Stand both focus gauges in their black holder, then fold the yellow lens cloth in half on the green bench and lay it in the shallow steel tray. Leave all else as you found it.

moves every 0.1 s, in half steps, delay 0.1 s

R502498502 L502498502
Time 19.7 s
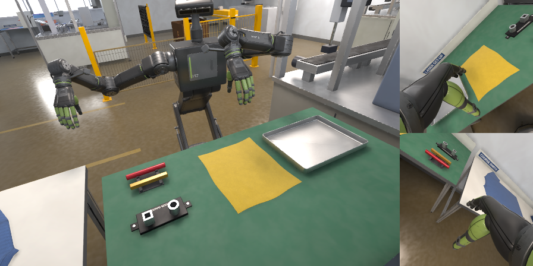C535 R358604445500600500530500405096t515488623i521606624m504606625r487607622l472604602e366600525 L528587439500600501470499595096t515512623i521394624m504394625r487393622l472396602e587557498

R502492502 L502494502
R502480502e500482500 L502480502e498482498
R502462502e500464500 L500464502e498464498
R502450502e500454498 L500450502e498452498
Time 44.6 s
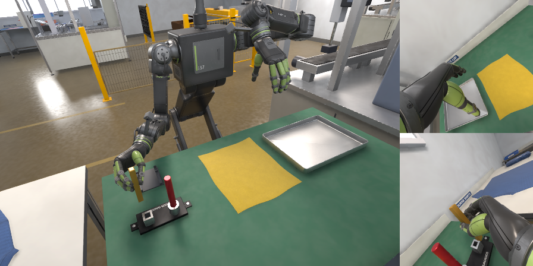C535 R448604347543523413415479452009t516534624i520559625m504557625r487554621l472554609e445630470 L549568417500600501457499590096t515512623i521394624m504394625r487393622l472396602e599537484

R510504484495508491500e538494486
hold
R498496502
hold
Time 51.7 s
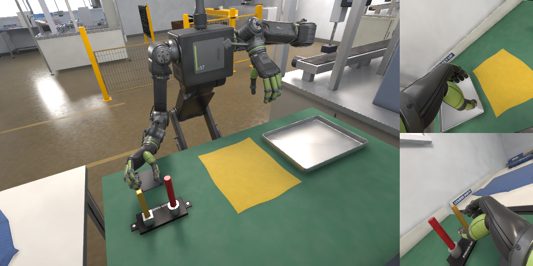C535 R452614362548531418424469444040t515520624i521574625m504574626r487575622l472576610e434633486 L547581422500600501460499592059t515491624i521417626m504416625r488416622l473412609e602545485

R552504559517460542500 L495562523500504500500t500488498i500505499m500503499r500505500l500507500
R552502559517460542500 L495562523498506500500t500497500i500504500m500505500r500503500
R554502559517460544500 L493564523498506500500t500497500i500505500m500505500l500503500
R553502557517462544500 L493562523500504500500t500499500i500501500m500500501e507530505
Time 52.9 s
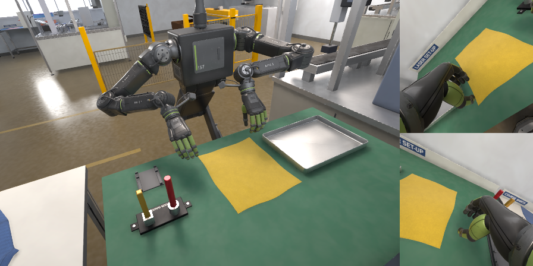C535 R485621401526595484531476408040t515520624i521574625m504575626r487575622l472576610e394596457 L542622435500600500470501595040t515481625i521426625m504425625r488425622l472423609e606568489

R550528551513468534500 L499542506
R538548539512476526500 L501536504498502500500
R522552523506486515500 L501530504
R510542511503494506500 L501524504
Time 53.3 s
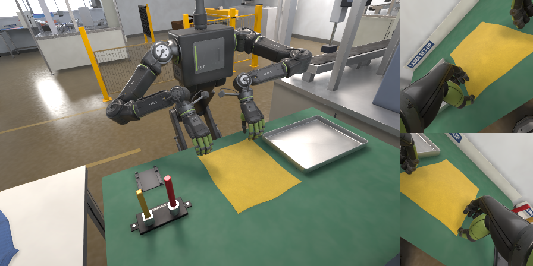C535 R494628412503600498555497417040t515520624i521574625m504575626r487575622l472576610e407601447 L542632436500600499471501596040t515481625i521426625m504425625r488425622l472423609e605573490

R501524504 L498512502
hold
hold
hold
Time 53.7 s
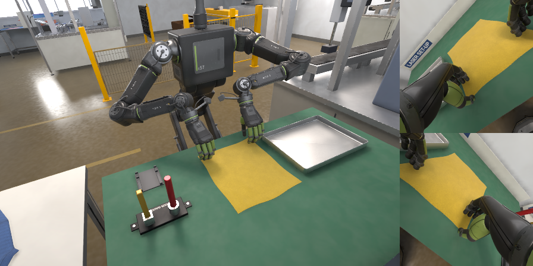C535 R495634413500600499557499418040t515520624i521574625m504575626r487575622l472576610e408603449 L542636436500600499471501596040t515481625i521426625m504425625r488425622l472423609e605575490

hold
hold
L503496504
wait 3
R502502502 L500502500
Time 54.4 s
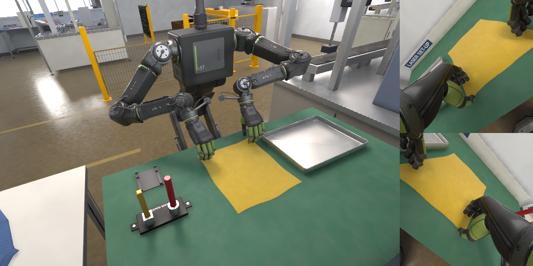C535 R495634413500600499557499418040t515520624i521574625m504575626r487575622l472576610e408603449 L542635436500600499471501596040t515481625i521426625m504425625r488425622l472423609e605575491

R502512500 L498510498
R502518500 L498516498
R500516502 L498516500
R500510502 L500512502
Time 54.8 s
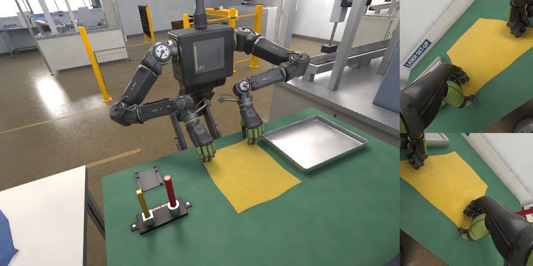C535 R495637413500600499557499418040t515520624i521574625m504575626r487575622l472576610e408604449 L542638436500600499471501596040t515481625i521426625m504425625r488425622l472423609e605576490

R500506502 L501508504
R500506502
hold
L502506502
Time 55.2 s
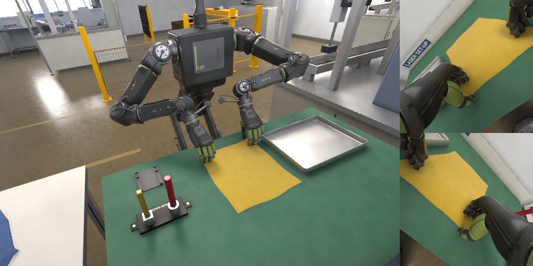C535 R496638413501600499557499418040t515519624i521574625m504574625r487575622l472576610e408604450 L541638436500600499471501596040t515480624i521426625m504425625r488425622l472423609e604577490

R500504502 L502504502
Lm500501500
hold
Ri500501500
L501504504
Rm499501500
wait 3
Rt501499500 L500504502502500500500
hold
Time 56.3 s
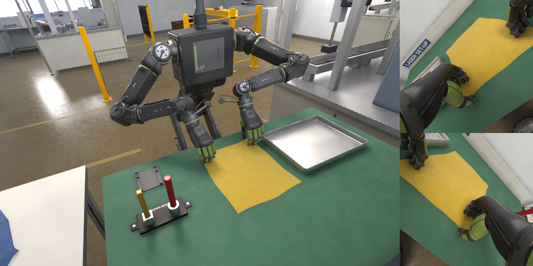C535 R496638413501600499557499418040t515519624i521574625m503574625r487575622l472576610e408604450 L541638436500600499471501596040t515481624i521426625m504426625r488425622l472423609e605577491

Rm500501501
Rm501501501 Lm500499500
Rt501500501
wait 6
Rt500499500m500502501
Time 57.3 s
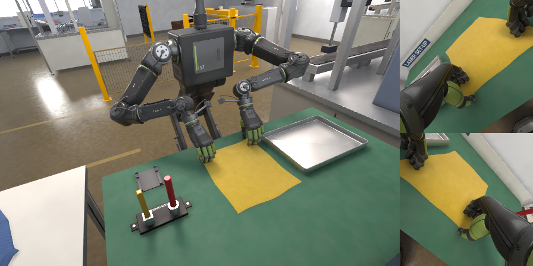C535 R496638413501600499557499418040t515519625i521575625m504574625r487575622l472576610e408604450 L541638436500600500471500596040t515481624i521426625m504426625r488425622l472423609e604577490

hold
hold
L501504504502500500500t500501500
Lm500499501
Rt500499499m499502500
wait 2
Lm499499501
Rt501500500m500503501
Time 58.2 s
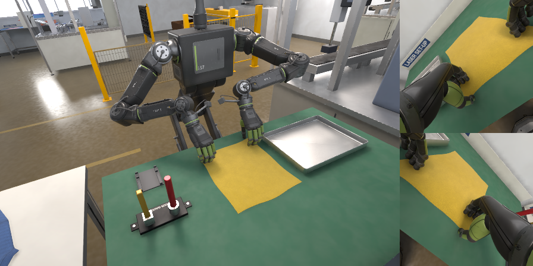C535 R496638413501600499557499418041t515519624i521574625m504574625r487575622l472576610e408604450 L541638436500600500471500596040t515481624i521426625m504426625r488425622l472423609e604577490

Rt501500501
L503506504
R500502502t500504500i500495500m500496500r500494500l500496500 L502506502t500495500i500504500m500505500r500505500l500505500
R502504500t500504500 L504504499
R503504495t500505500i500495500m500495500r500494500l500496500 L504504499i500504500m500505500r500505500l500506500
R503504495i500495500m500495500r500494500l500495500 L504506499t500495500i500504500m500505500r500505500l500505500
R501504496i500495500m500495500r500494500l500495500 L506504497t500495500i500504500m500505500r500505500l500505500
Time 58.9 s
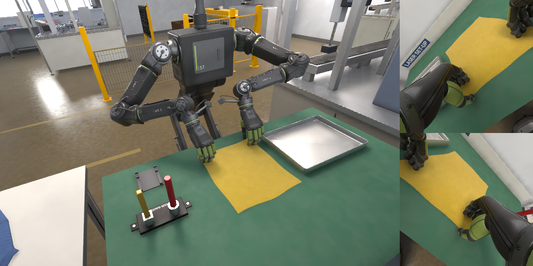C535 R496638412501600499557499418037t515519625i521571625m504571625r487569622l472572610e408604449 L542638435500600500471500596034t515478625i521430625m504429625r488430622l472428609e604577490

R501502496t500502500i500495500m500495500r500494500l500495500 L506504497t500494500i500504500m500505500r500505500l500505500
R503502495i500494500m500495500r500494500l500494500 L506506497t500493500i500504501m500505500r500505500l500505500
R503504495i500494500m500495500r500494500l500494500 L506504497t500492499i500504500m500506500r500505500l500505500
R501504496i500493500m500495500r500494500l500494500 L508504497t500490499i500505500m500506500r500505500l500505500
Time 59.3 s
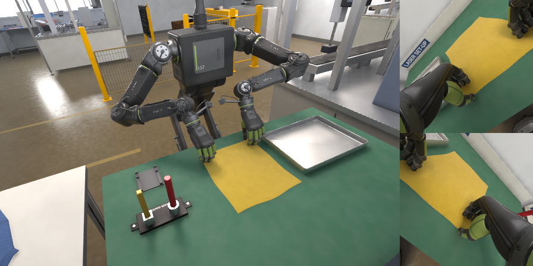C535 R497637411501600499557499418031t515520625i521566626m504565625r487562622l472566610e409605449 L542638434500600501471499596029t515478625i521434625m504433626r488436622l472435609e604576490

R501504496i500493499m500495500r500494500l500494500 L505504495t500491499i500506500m500506500r500505500l500505500
R501504496i500493499m500495500r500494500l500494500 L506504497i500505500m500505500r500505500l500505500
R501504496i500493500m500495500r500494500l501494500 L506504499t500495500i500506500m500505500r500505500l500505500
R501504496m500495500r500494499l501494500 L506504499t500495500i500506500m500505500r500505500l501505500
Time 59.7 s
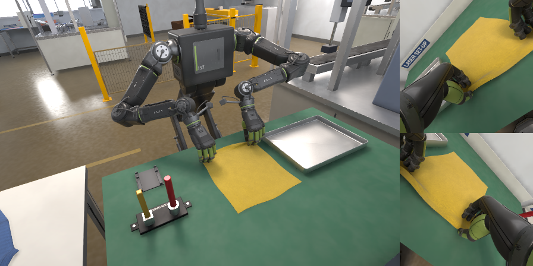C535 R497637410501600499557499418026t515519625i522559626m504559625r487554622l472558610e410605448 L543638433500600500471500596012t515468624i521441626m504440625r488442622l472441609e604576490

R502504498i499493500m500495500r501495499l500494500 L506504497t500495500i500506500m500505500r500506500l501505500
R500504498i499493499m500495500l500495499 L506504499t500494500i500507499m500505500r500506500l500505500
R499504496i500493498m500495500 L506504499t500494500i500507499m500505500r500506500l500505500
R499504496i500494498m500494500 Lt500497499m500506499
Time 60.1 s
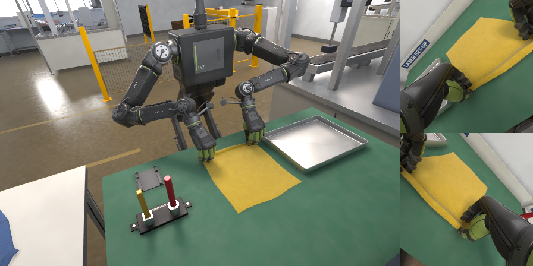C535 R498637409501600499557499418018t515520625i521553626m504553626r488547621l472550610e411605448 L543638431499600500471500596003t515464625i521447626m504446626r488449622l472448609e604576490

Rt500508499i500499499m500499499 L504506499i499505499m500506500
Rt500515498i499498499m500499499 Lt500490497i499505498m500501499
Rt501520496i499495498m501497498 Lt500484496i499507498m500500499
Rt500519496i499493498 Lt501478494i499508497m500501498
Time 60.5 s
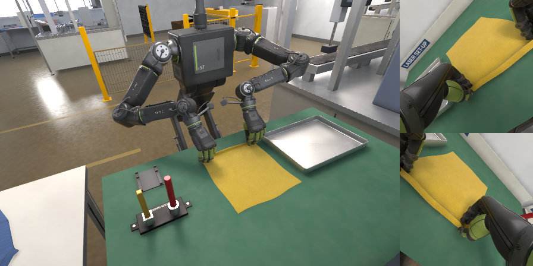C535 R498638408501600499557499418010t516524624i521547624m504550625r488547621l472549609e411605448 L544638431499600501471499596000t516466625i521450626m504452625r488453622l472451609e604576490

Rt501513496i499493497m500496498 L504504499t501478493i499508497
R502486498500500502500t501516495i499490496m500494498 L506490497t502476491i498512495m501504498
R505466491t501517495 L507470491t502476491
R511448478500500502500t501517495 L511450478498500498500i499513495
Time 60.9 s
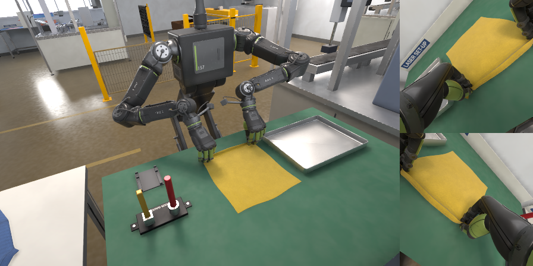C535 R498637408500600499557499418000t516533623i520547624m504547624r488547621l472549609e411605447 L544638431500600501471499596000t516461625i521449626m504451625r488453622l472451609e604576490

R516438471t501518494m500496498 L516438471t502477491
R516444471i498489495 L516444473m500505498
R513456478 L513456478t501477491e501470494
R506474489m501496499 L506474487
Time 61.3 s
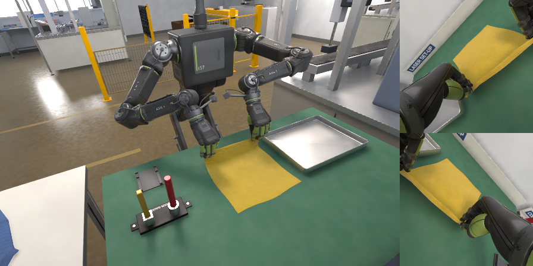C535 R501626402499600500557500418000t516534623i522547625m504545624r488547621l472549609e417602441 L547627425500600500471500596000t516460625i523449626m504451625r488453622l472451609e605570489

R502488498 Lm500505498
Lt501476490i496514494
R500498502
hold
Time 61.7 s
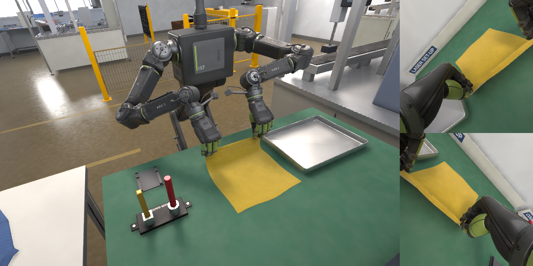C535 R502623400499600500557500418000t516535623i522547625m504545625r488547621l472549609e419601439 L547624423500600500471500596000t516460625i522449626m504452625r488453622l472451609e605567488

hold
L503500504
R500500500
hold
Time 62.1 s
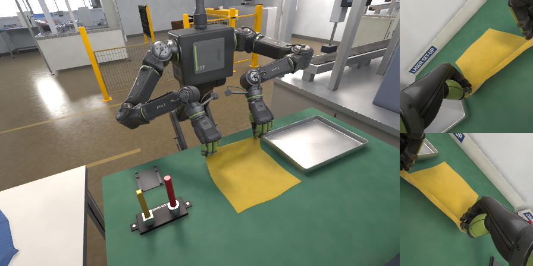C535 R502623400499600500557500418000t516535623i522547625m504545625r488547621l472549609e419601439 L547624423500600500471500596000t515459625i519448626m504452625r488453622l472451609e605567488

hold
hold
R508486487498500498500 L510486484498500500500
R517472467495500497500 L519472467494500499500
R526462447493500495500 L527462449491498497500
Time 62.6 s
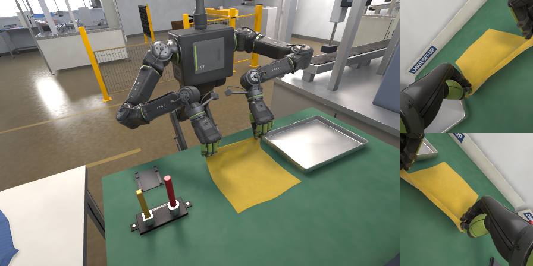C535 R502622399500600499557500418000t516535623i522547625m504545625r488547621l472549609e420601439 L548623422500600500471500596000t515459625i519448626m504452625r488453622l472451609e605567488

R531462439493500493500 L531462441491500497500
R532472434491500493500 L534472434490500498500e495486493
R534486430491500493500 L536486432490500498500e490490489
R532506432491500493500 L534506434490500498500e488504490
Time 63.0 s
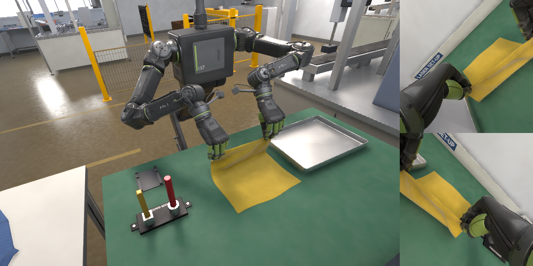C535 R509616386504600494557493418000t516535623i522547625m504545625r488547621l472549609e427599434 L554617409502600494471507595000t515459625i519448626m504452625r488453622l472451609e604564487

R531522437491500495500 L533520436490500498500e484516488
R529534441491500495500 L531532441489500496500e482524489
R526538445491500495500 L530538445491500497500e477526485
R522542456493500495500 L524542456491500497500e477526485
